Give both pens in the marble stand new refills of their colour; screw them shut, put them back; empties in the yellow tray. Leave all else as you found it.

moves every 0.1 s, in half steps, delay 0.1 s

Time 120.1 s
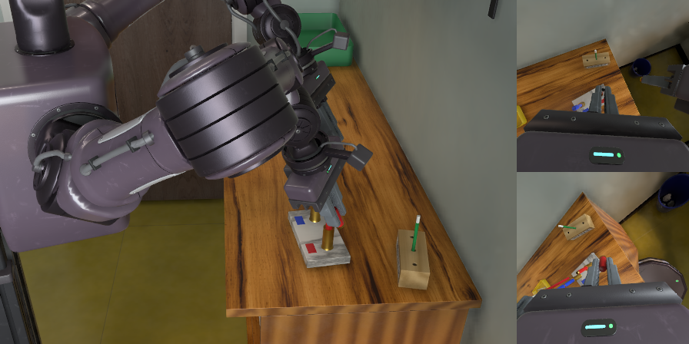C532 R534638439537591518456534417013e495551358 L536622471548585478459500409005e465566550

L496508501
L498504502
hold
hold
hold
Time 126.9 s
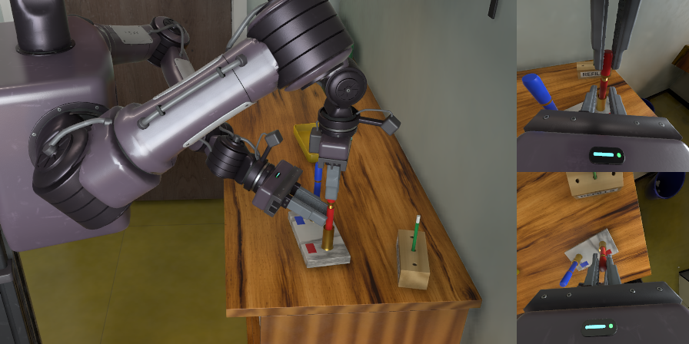C532 R536649471500600499477499403013e512553404 L537661471585536462459499409022e451612568

R498506500 L514500490
R496502499 L507498495
hold
hold
R498502498 L498500500500500500478
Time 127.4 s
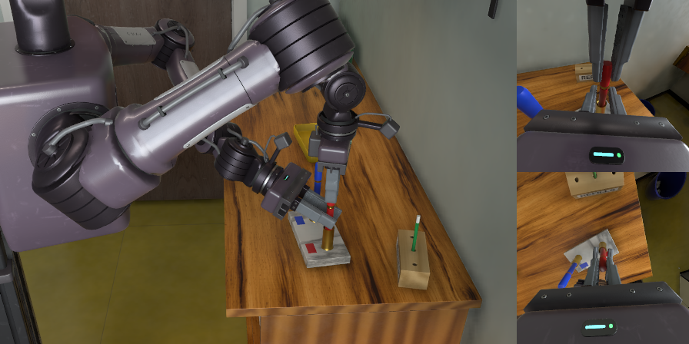C532 R536650471500600500477500403013e513553404 L539661470585536462459499409022e452613566

hold
hold
hold
hold
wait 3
R498502498500546500500
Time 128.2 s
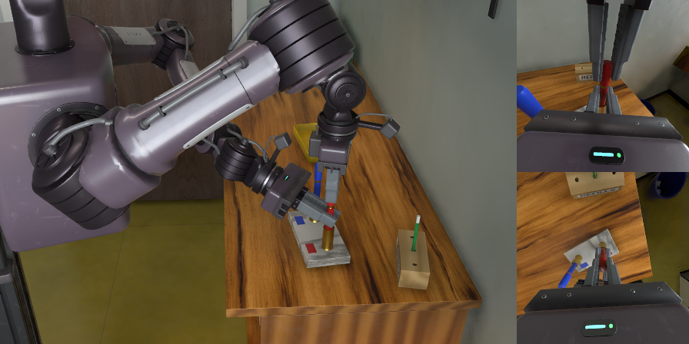C532 R536650471500600500477500403013e513553404 L539661470585536462459499409012e452613566

R498502498500592500500
R498502498500608500500
R496502497500610500500
R496502497500610500500
R496502497500612500500e506512501
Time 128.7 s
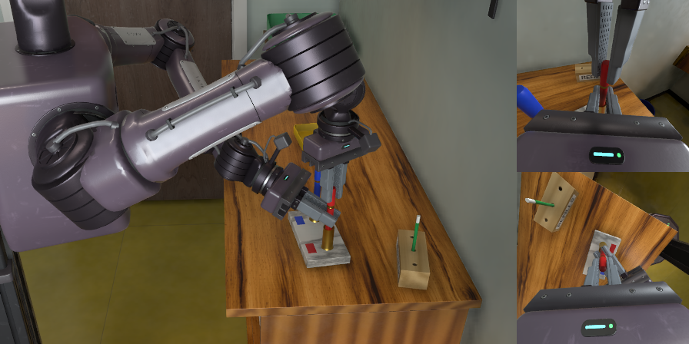C532 R536650471500600500407500462013e517560402 L539661470585536462459500409012e452613566

R496502497500612500500e501504504
R496502497500610500500e501502504
R496502497500610502500e502504502
R496502497500612502500e501502504
R496502499500612500500e501504504
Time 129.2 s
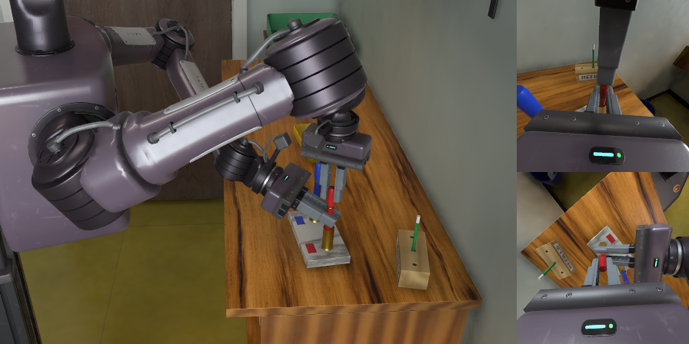C532 R536650471500600500415500553013e517560402 L539661470585536462459500409012e452613566

R496502499500610500500e501502504
R496502499500610500500e501504504
R496502499500610500500e504508503
R496502499500610500500e504506503
R498502500500610502500e504506503
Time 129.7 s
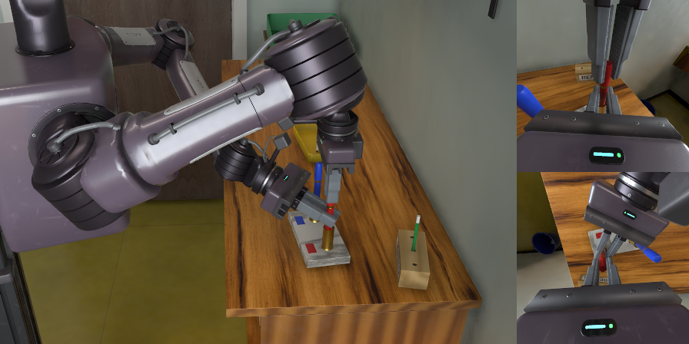C532 R536650472500600500504500600013e517560402 L539661470585536462459500409012e452613566

R498502500500610500500e499500504
R498502500500610500500e501502504
R496502499500608500500e501502504
R498502500500610500500e502504502
R498502500500610500500e499500504
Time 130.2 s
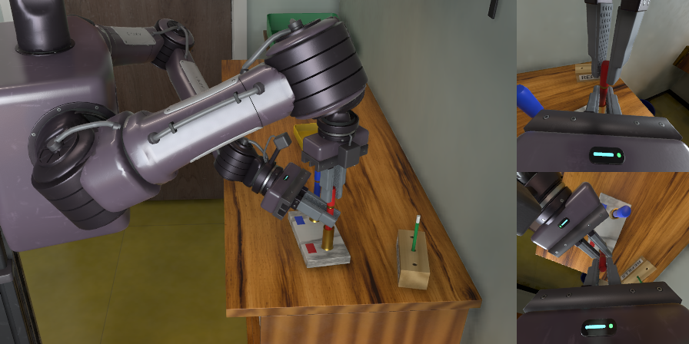C532 R536650472500600500588500547013e517560402 L539661470585536462459500409012e452613566

R498502500500610500500e501502504
R498502500500610500500e501502504
R498502498500610500500e502504502
R498502498500610500500e499502504
R498502498500610500510 Le506490499
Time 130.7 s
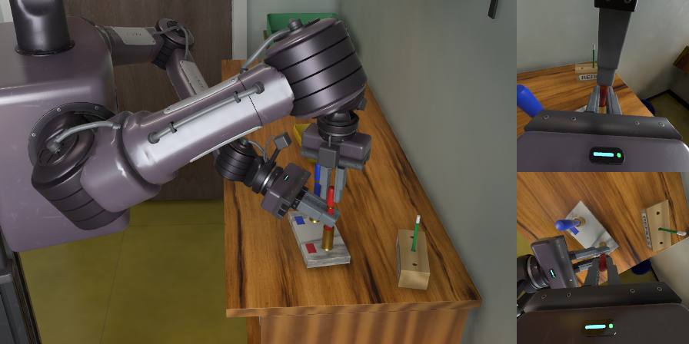C532 R536650472500600500579500438013e517560402 L539661470585536462459500409012e452613566

R498502498500608500508
R498502498500602500500e510520500
R498502498500564500500
R498500500500514500500
R498498500500456500500
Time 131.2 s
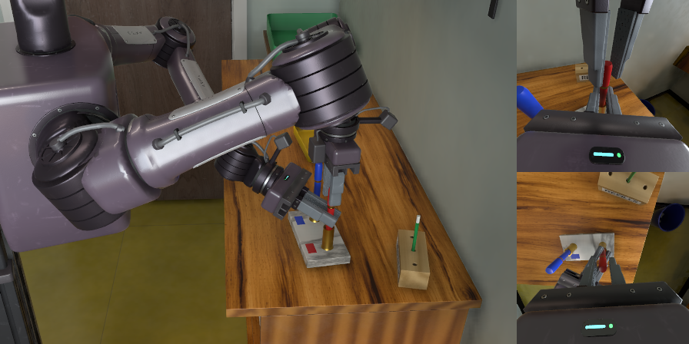C532 R536651471500600500522500402021e518563402 L539661470585536462459499409012e453612566

R498498498500412500500
R498498498500394500500e489478506
R496498499502392500500
R496498499500390498500
R498498500500390498500e486476512
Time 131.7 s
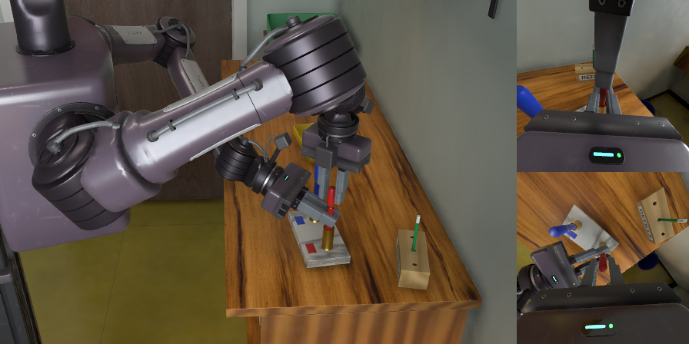C532 R536651471500600500588500452021e516559402 L539661470585536462459499409012e453612566

R500498500500390500500
R498498500500392500500
R498500498500390500500e484476514
R498498498500390500500
R498498500500390500500e492490509
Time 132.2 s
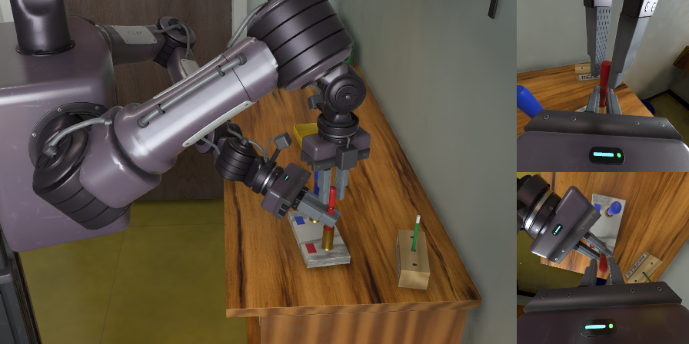C532 R536651471500600500585500552021e512552405 L539661470585536462459499409012e453612566

R498498500500392500500
R498498498500392500500e499500504
R498498498500390500500e504506501
R498500498500390500500
R498500500502392500500e502504502
